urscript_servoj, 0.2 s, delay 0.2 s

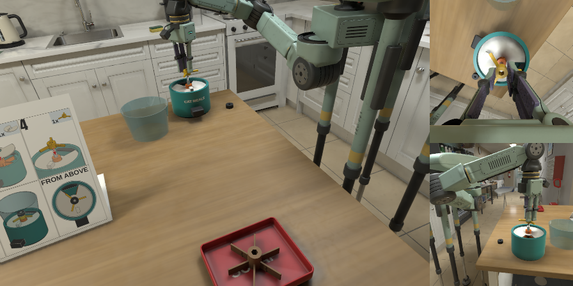R joints 70 109 -66 102 -66 108 -9, 651 -115 173, 0 0 -100, 76 -66 0, 22. Torso joints 597. Base. Camera 536 840 481, 3 -83 -56, -100 1 -7
servoj([1.2245, 1.9007, -1.1595, 1.7782, -1.1443, 1.8832, -0.1655])
rq_move(208)
set_torso([0.597])
set_base([0.000, 0.000, 0.0000])

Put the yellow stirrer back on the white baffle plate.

servoj([1.2291, 1.8901, -1.1710, 1.7952, -1.1538, 1.8695, -0.1496])
rq_move(228)
set_base([0.000, 0.000, -0.0001])
